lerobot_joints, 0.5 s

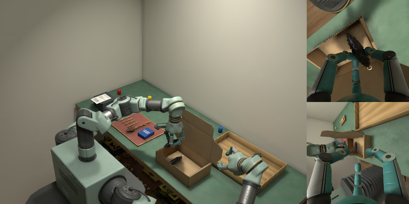R joints 64 57 -30 93 -103 99 -47, 548 -279 1041, 35 74 -58, -47 -39 -79, 44, tips 0 -31 147, 26 15 147, -26 15 147. L joints 92 16 -77 80 -137 129 107, 550 61 923, 0 0 -100, 1 100 0, 18, tips 0 27 147, 6 -11 140, -5 -11 140. Torso joints 258. Base. Camera -423 -902 2016, 56 65 -52, 77 -64 2
{"right_j1.pos": 64.5, "right_j2.pos": 56.9, "right_j3.pos": -29.7, "right_j4.pos": 92.9, "right_j5.pos": -102.7, "right_j6.pos": 99.2, "right_j7.pos": -47.0, "right_grip.pos": 31, "right_thumb_x.pos": 0.0, "right_thumb_y.pos": -30.6, "right_thumb_z.pos": 147.0, "right_index_x.pos": 25.9, "right_index_y.pos": 15.2, "right_index_z.pos": 146.9, "right_middle_x.pos": -25.7, "right_middle_y.pos": 15.1, "right_middle_z.pos": 146.8, "left_j1.pos": 91.6, "left_j2.pos": 16.5, "left_j3.pos": -77.4, "left_j4.pos": 80.3, "left_j5.pos": -137.5, "left_j6.pos": 129.5, "left_j7.pos": 106.8, "left_grip.pos": 13, "left_thumb_x.pos": 0.0, "left_thumb_y.pos": 27.1, "left_thumb_z.pos": 146.6, "left_index_x.pos": 6.2, "left_index_y.pos": -10.7, "left_index_z.pos": 140.2, "left_middle_x.pos": -5.2, "left_middle_y.pos": -10.8, "left_middle_z.pos": 140.1, "t1.pos": 258.0, "forward.pos": 0.0, "left.pos": 0.0, "turn_left.pos": 0.0}

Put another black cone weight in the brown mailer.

{"right_j1.pos": 64.6, "right_j2.pos": 56.8, "right_j3.pos": -29.7, "right_j4.pos": 93.2, "right_j5.pos": -102.8, "right_j6.pos": 99.1, "right_j7.pos": -46.8, "right_grip.pos": 31, "right_thumb_x.pos": 0.0, "right_thumb_y.pos": -30.6, "right_thumb_z.pos": 147.1, "right_index_x.pos": 26.1, "right_index_y.pos": 15.4, "right_index_z.pos": 147.0, "right_middle_x.pos": -25.9, "right_middle_y.pos": 15.3, "right_middle_z.pos": 146.9, "left_j1.pos": 92.9, "left_j2.pos": -4.0, "left_j3.pos": -78.3, "left_j4.pos": 60.7, "left_j5.pos": -138.0, "left_j6.pos": 126.3, "left_j7.pos": 109.5, "left_grip.pos": 2, "left_thumb_x.pos": 0.0, "left_thumb_y.pos": -6.6, "left_thumb_z.pos": 128.7, "left_index_x.pos": -12.7, "left_index_y.pos": 7.4, "left_index_z.pos": 122.7, "left_middle_x.pos": 13.6, "left_middle_y.pos": 8.0, "left_middle_z.pos": 122.0, "t1.pos": 258.0, "forward.pos": -0.1, "left.pos": 0.1, "turn_left.pos": 0.0}
